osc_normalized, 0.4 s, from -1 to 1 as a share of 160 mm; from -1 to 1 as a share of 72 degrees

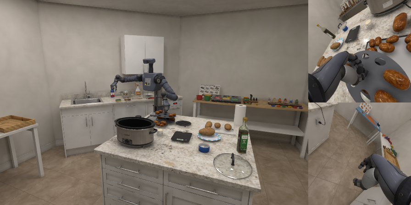R 520 -290 288, 0 -1 -100, 97 26 0, 22, tips 15 21 124, 15 73 126, 7 43 74, -10 40 66, -21 39 59. L 409 610 128, 1 0 -100, -50 -87 0, 21, tips 16 -30 124, 23 -65 125, 6 -67 125, -10 -42 56, -22 -42 51. Base. Camera 1973 1981 715, -69 -69 -22, -71 71 0

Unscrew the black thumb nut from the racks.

[0.000, 0.000, 0.000, 0.000, 0.000, 0.000, 0.54, 0.000, 0.000, 0.000, 0.000, 0.000, 0.000, 0.000, 0.000, 0.000, 0.000, 0.000, 0.000, 0.000, 0.000, 0.000, 0.008, 0.001, 0.000, 0.000, -0.006, 0.411, 0.54, -0.010, 0.095, 0.025, 0.005, -0.046, 0.012, 0.002, -0.065, 0.020, 0.000, 0.000, 0.000, 0.000, 0.000, 0.000, -0.001, 0.000, 0.001]
